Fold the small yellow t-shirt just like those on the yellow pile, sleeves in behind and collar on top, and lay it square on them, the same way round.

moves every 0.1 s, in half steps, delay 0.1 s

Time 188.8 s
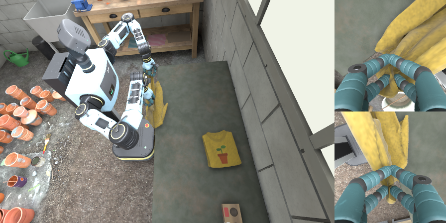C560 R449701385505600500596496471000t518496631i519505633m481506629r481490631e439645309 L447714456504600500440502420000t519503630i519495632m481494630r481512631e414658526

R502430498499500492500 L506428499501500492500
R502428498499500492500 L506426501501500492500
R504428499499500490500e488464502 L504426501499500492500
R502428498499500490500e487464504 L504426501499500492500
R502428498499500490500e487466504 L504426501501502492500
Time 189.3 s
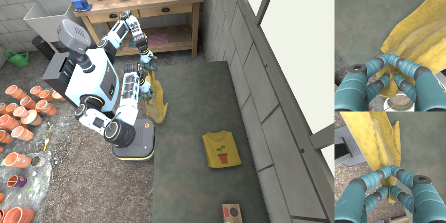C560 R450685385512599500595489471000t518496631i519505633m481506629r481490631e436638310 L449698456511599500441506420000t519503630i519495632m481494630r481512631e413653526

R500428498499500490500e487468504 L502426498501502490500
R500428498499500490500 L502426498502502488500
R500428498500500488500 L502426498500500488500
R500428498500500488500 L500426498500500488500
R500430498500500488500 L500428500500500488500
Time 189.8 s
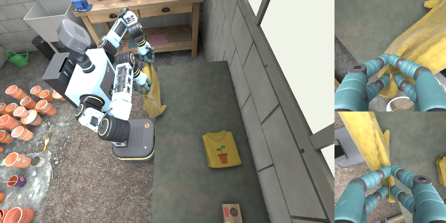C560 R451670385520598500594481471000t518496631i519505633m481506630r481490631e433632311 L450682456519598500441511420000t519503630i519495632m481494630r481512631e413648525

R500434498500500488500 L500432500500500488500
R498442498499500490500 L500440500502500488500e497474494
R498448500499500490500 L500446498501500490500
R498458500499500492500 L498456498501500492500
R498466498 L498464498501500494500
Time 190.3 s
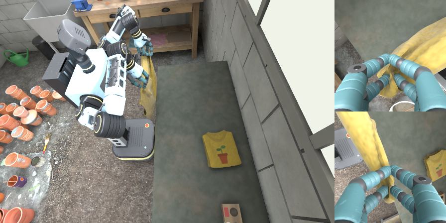C560 R451657385527596500592474471000t518496631i519505633m481507630r481490631e431627313 L450669456527596500442516420000t519503630i519495632m481494630r481512631e413643524

R498476498501500496500 L498476500501500494500
R498484498 L498484500
hold
R498496498498500498500
hold
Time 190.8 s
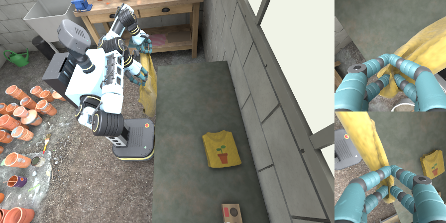C560 R451654385529596500592472471000t518496631i519505633m481507630r481491631e431626313 L451666456529596500443517420000t519503630i519495632m481494630r481512631e413642523

hold
hold
hold
hold
hold
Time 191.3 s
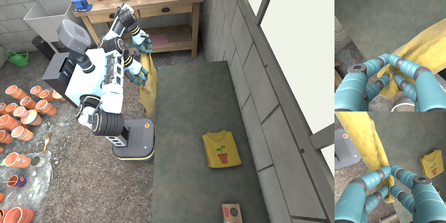C560 R452654385530596500591472471000t518496631i519505633m481507630r481491631e431625313 L451666456529596500443517420000t519503630i519495632m481494630r481512631e413642523

hold
B498500500
B488500500
B472500500
B458500500
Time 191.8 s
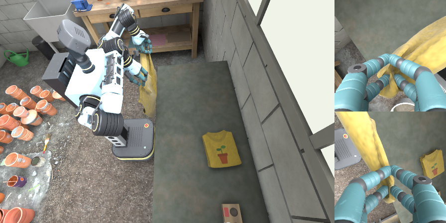C560 R448655385529596500592472471000t518496631i519505633m481507630r481491631e425625313 L447666456528596500443517420000t519503630i519495632m481494630r481512631e408642523

R480494499 B451500499
B453500499
B464500500
B481500500
hold
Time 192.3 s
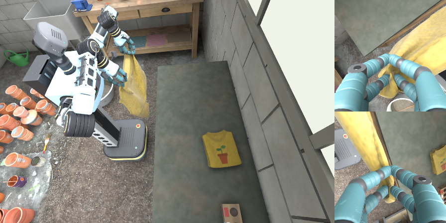C560 R424653385530595500591471471000t518496631i519505633m481507630r481491631e405625313 L423665456530595500443518420000t519503630i519495632m481494630r481512631e388642523

hold
hold
hold
hold
hold
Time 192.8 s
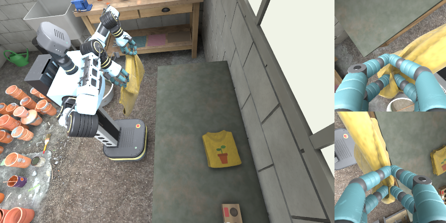C560 R426654385530596500591472471000t518496631i519505633m481507630r481491631e405625313 L426666456529596500443517420000t519503630i519495632m481494630r481512631e388642523

hold
hold
hold
hold
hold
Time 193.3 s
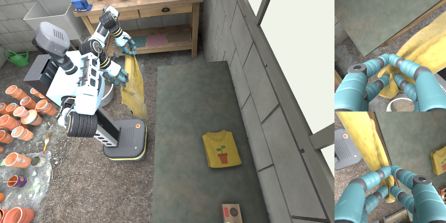C560 R426654385529596500591472471000t518496631i519505633m481507630r481491631e405625313 L426666456529596500443517420000t519503630i519495632m481494630r481512631e388642523

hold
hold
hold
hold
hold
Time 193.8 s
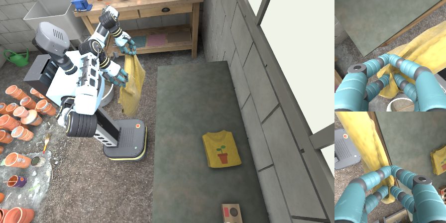C560 R426654385529596500591472471000t518496631i519505633m481507630r481491631e405625313 L426666456529596500443517420000t519503630i519495632m481494630r481512631e388642523

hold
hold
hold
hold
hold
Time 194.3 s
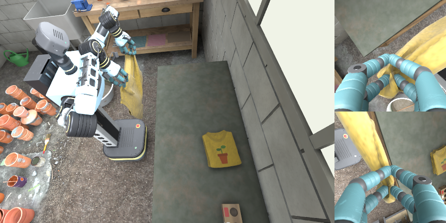C560 R426654385530596500591472471000t518496631i519505633m481507630r481491631e405625313 L426666456529596500443517420000t519503630i519495632m481494630r481512631e388642523

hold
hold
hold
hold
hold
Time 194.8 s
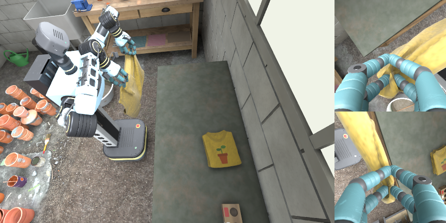C560 R426654385530596500591472471000t518496631i519505633m481507630r481491631e405625313 L426666456529596500443517420000t519503630i519495632m481494630r481512631e388642523

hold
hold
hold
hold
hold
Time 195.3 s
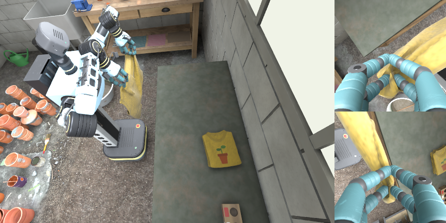C560 R426654385530596500591472471000t518496631i519505633m481507630r481491631e405625313 L426666456529596500443517420000t519503630i519495632m481494630r481512631e388642523

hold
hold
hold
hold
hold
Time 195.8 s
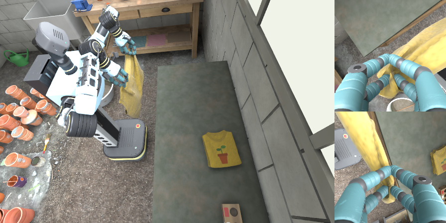C560 R426654385530596500591472471000t518496631i519505633m481507630r481491631e405625313 L426666456529596500443517420000t519503630i519495632m481494630r481512631e388642523

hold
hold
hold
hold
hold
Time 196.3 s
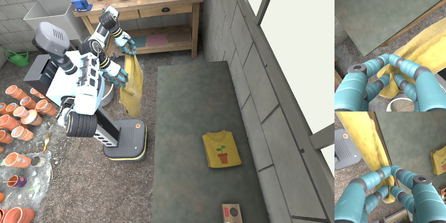C560 R426654385530596500591472471000t518496631i519505633m481507630r481491631e405625313 L426666456529596500443517420000t519503630i519495632m481494630r481512631e388642523

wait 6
R498502498e492494497 L498500500
R498504498500500502500e490490497 L498504500500500502500
R500506498e488490496 L500506498
R502510498499500504500e496496497 L500510498499500504500
R504512499501500506500 L502512498501500504500
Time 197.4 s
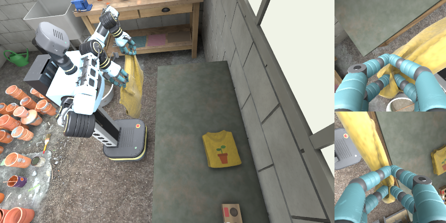C560 R427655385529596499592472471000t518496631i519505633m481507630r481491631e404624313 L426667456528596500443517420000t519503630i519495632m481494630r481512631e388643523

R504516499501500506500 L504516501501500506500
R504518499501500508500 L506518501501502506500
R506522499501500508500 L506522501501502508500
R506526499501500510500 L506524501501502508500
R508530499500500512500 L506528501501500510500
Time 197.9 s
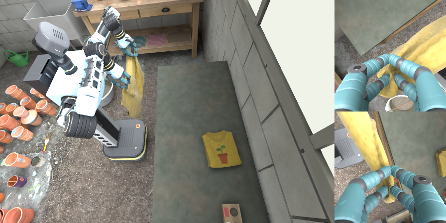C560 R428659385523597500593478471000t518496631i519505633m481506630r481490631e405626313 L427671456523597500442514420000t519503630i519495632m481494630r481512631e390644523

R508532499500500512500 L506532499501500510500
R506536499499500510500 L506536499501500510500
R506538499499500508500 L506538499501502510500
R504542499499500508500 L504540499499502508500
R504546499501500506500 L504542501499500506500
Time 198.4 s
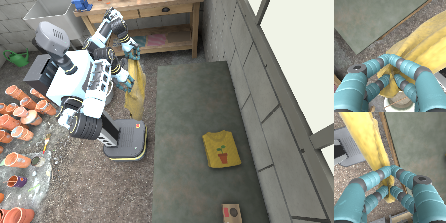C560 R430667386515599500595485471000t518496631i519505633m481506630r481490631e408630313 L429678456516599500441509420000t519503630i519495632m481495630r481512631e391647523

R503548496501500506500 L502546500499500506500
R503548496 L504546499
R502548498499500506500 L502546498501500504500
R502548498499500506500e506516497 L502546498501500504500
R502548498499500506500 L502546500501500506500
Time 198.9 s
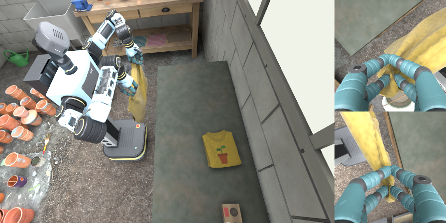C560 R431678385511599500595490471000t518496631i519505633m481506629r481490631e410635312 L430688456511599500441507420000t519503630i519495632m481495630r481512631e392650524

R504548499501500504500 L502546500
R504548499501500504500 L504546501499502504500
R504550499 L504546499499502504500
R504550497500500502500 L504548499499500504500
R506552499500500502500 L504548499e504506497
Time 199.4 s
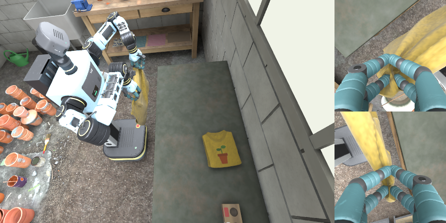C560 R432688386507600500595493471000t518496631i519505633m481506629r481490631e412639311 L431699456507600500440504420000t519503630i519495632m481495630r481512631e393654524

R506552499e512532500 L504550499500500502500e502510500
R508552499 L504550499
R508552497500500502500 L504552499
R510550497 L506552501
R510548497 L506550501
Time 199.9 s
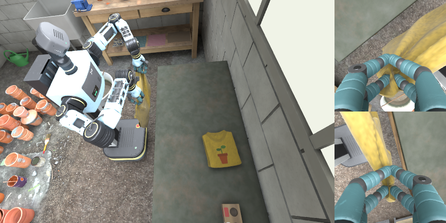C560 R434700385506600500595495471000t518496631i519505633m481506629r481490631e414646311 L433710456506600500440503420000t519503630i519495632m481495630r481512631e394657524

R512544500 L506548501
R514538498 L508542499500500500500
R518532498501500496500 L510538499
R523528497501500494500 L514532498
R529524498499500492500 L516528498501502496500
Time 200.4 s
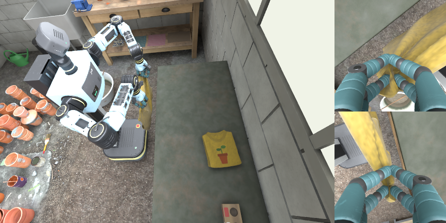C560 R438709385506600500595494471000t518496631i519505633m481506629r481490631e416650312 L435720456505600500440503420000t519503630i519495632m481495630r481512631e395660523

R536520499499500490500 L524524499501502492500
R545518498499500490500 L532520500499500490500
R549516498499500490500 L540516499499500490500
R551516497500500488500e507502511 L547514498500500488500
R549516496502500488500 L549514498500502488500
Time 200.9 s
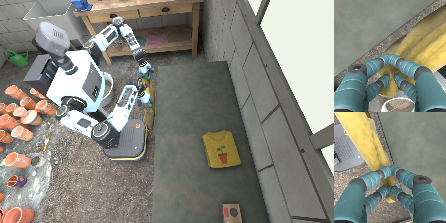C560 R447714385512599499595488471000t518496631i519505633m481506629r481490631e417652313 L442725456510599500441506420000t519503630i519495632m481495630r481512631e398662521

R547516496502500488500 L549514498500500488500
R547514498500500488500 L546512500500500488500e513498490
R545514498500500486500 L545512498500500486500
R545514498500500486500 L544510500500500484500
R545514498500500486500 L544510500500500484500
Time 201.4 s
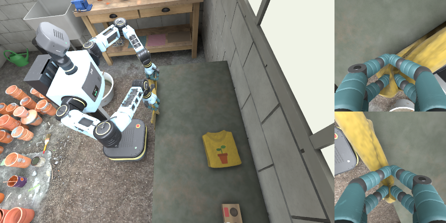C560 R458717385521598500593480471000t518496631i519505633m481506630r481490631e418653315 L453729456519598500441511420000t519503630i519495632m481495630r481512631e401662519

R543514498500500488500 L542510500500502486500
R541512497500500488500 L540508499502502486500
R537510497500500488500 L536508499502502488500
R534510499500500488500 L533506498500500488500
R531508498501500490500 L530504500499500490500
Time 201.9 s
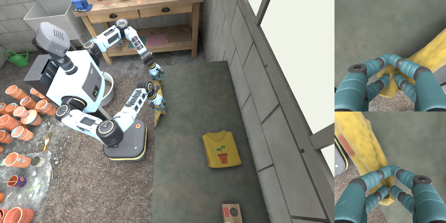C560 R467720385529596499591472471000t518496631i519505633m481507630r481491631e420655317 L462731456528596500442517420000t519503630i519495632m481494630r481512631e403663517

R529506498501500492500e503500506 L528504500499500490500
R525506497501500492500 L524502499501500490500
R523504497499500492500 L520502499501500492500
R518504498 L518502500501500494500
R514504498499500494500 L516502500499500494500
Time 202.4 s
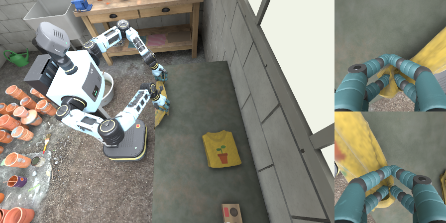C560 R474722385535594500590467471000t518496631i519505633m481507630r481491631e420655319 L468732456534594500444520420000t519503630i519495632m481494630r481512631e405664516

R512502498 L512502500
R508502499 L510500499
R506500499500500498500 L506500499501502496500
hold
hold
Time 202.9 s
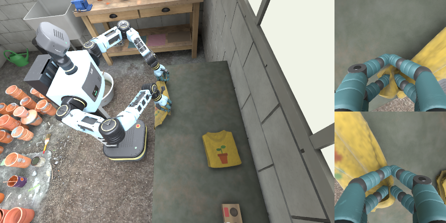C560 R476723385537593499589465471000t518496631i519505633m481507630r481491630e421656319 L471732456537593499444522420000t519503630i519495632m481494630r481512631e405665516

L498498500
hold
hold
hold
hold
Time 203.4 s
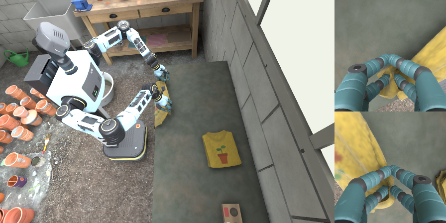C560 R477723385537593499589465471000t518496631i519505633m481507630r481491630e421656319 L471732456537593499444522420000t519503630i519495632m481494630r481512631e405665516

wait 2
R500500498500500498500 L500498500
R502502498 L502500500
R506504499501500496500 L506500499500500498500
R512506500 L510502499501500496500
R516508498499500494500 L516504500501500494500
R521510497499498494500 L520506501501500492500
R527512498499500490500 L524506499501500490500
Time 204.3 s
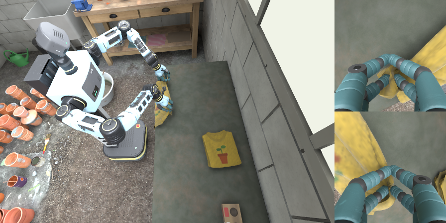C560 R479724385539592499588462471000t518496631i519505633m481507630r481491630e421657320 L474733456539592499445523420000t519503630i519495632m481494630r481512631e406665515

R533514496499500490500 L528508500501500490500
R534518499500500488500 L534508501500500488500e514502486
R537520497500500488500 L536508499500500488500
R539520497500500486500 L538508499500500486500
R541518495500500486500 L538508499500500486500
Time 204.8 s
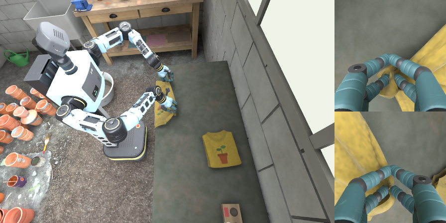C560 R487728385546589499585456471000t518496631i519505633m481507630r481491630e422660323 L481735456546589499447527420000t519503630i519495632m481494630r481512631e408666513

R541518497500500486500 L538508499500502486500
R541518497500500486500e506512517 L540506499500502486500
R540516499500500486500e508510519 L538506499500500486500
R541516497500500486500 L538506499500500486500
R541516497500498488500 L538504501502500488500
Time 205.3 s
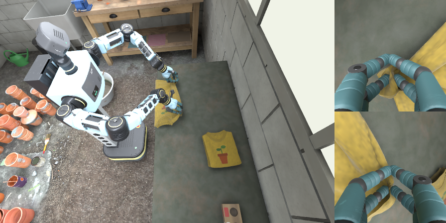C560 R496732385554584499580448471000t518496631i519505633m481507630r481491630e424663326 L490737456555584499450532420000t519503630i519495632m481494630r481512631e410669510

R541516497500500488500 L540504499502500488500
R543516498500500488500 L540504499502500488500
R543516498502500488500 L540504499500500488500
R543514498502500488500 L538504499500500488500e515506480
R541514497500500488500 L538504499500500488500
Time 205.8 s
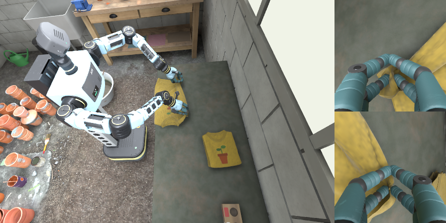C560 R506736384561579499576441471000t518496631i519505633m481507630r481491630e425667331 L499738456561579499453536420000t519503630i519495632m481494630r481512631e413671506

R541514497500500488500 L538504499500500488500
R541514497500500488500 L538504499500500488500
R541512497500500488500 L538504499502500488500
R539510497500500488500 L536502499501502490500
R534508499499498490500 L533500498501502490500
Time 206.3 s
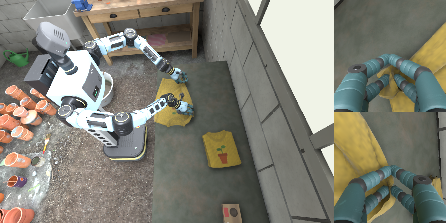C560 R516739384567574499571436471000t518496631i519505633m481507630r481491630e425672337 L508740456567574499456540420000t519503630i519495632m481494630r481512631e416673502

R529508498499500490500 L526500500499500492500
R522506499501500492500 L520500501499500492500
R518504498501500494500 L516500500501500494500
R512502498 L510500499
R506500497 L506498499
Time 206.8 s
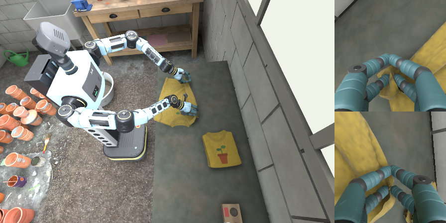C560 R522741384571570499567432471000t518496631i519505633m481507630r481491630e425675341 L514740456571570499457542420000t519503630i519495632m481494630r481512631e417675499

R503500496500500498500 L502498500500500498500
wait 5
Rt500528480i500457462m500463471r500539470 Lt500473481i500542464m500537470r500460471
Rt500518488i500468476m500473482r500529481 Lt500483488i500531476m500527481r500470481
Rt500496497i500496493m500497496r500505495 Lt500504498i500504493m500502496r500493495
Rt500481500i500517498m500516501r500487500 Lt500520501i500483499m500483501r500511501
